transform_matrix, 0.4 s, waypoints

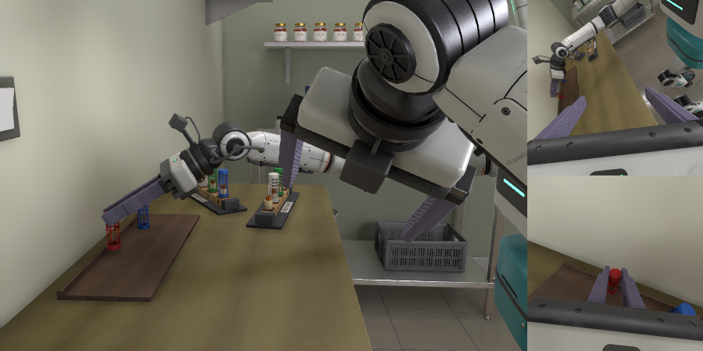R 820 -1 934, 79 36 -50, 42 -91 0, 24. L 387 258 1059, 17 -76 -62, -93 8 -35, 128. Base. Camera 380 747 1196, 20 -95 -22, -98 -20 0
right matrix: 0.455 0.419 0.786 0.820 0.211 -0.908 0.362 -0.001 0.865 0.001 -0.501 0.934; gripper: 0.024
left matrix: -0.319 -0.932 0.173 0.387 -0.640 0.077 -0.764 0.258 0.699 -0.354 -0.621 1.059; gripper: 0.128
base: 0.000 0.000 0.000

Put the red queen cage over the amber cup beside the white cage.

right matrix: 0.495 0.199 0.846 0.728 0.103 -0.980 0.170 -0.104 0.863 0.003 -0.506 0.979; gripper: 0.015
